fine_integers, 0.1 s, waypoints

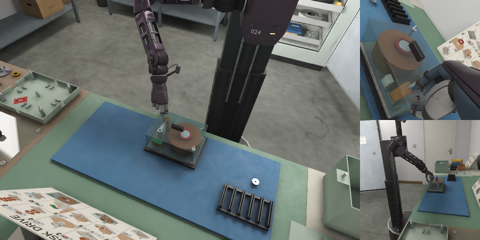R 350 -349 127, -1 1 -100, 97 25 -1, 16, tips 8 24 104, 20 52 105, 5 53 105, -8 36 47, -18 35 42. Base. Camera 995 -226 799, -67 -6 -74, -14 99 5
35030,-34898,12747,-19086,-24763,47,1621,761,2402,10401,1984,5250,10535,502,5318,10502,-820,3575,4712,-1839,3507,4249,0,0,0

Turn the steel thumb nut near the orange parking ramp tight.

35023,-34799,12793,-21263,-22919,2,202,2058,4799,9501,1784,4050,10135,466,4340,10115,-827,3587,4704,-1784,3437,4302,6,-12,-6
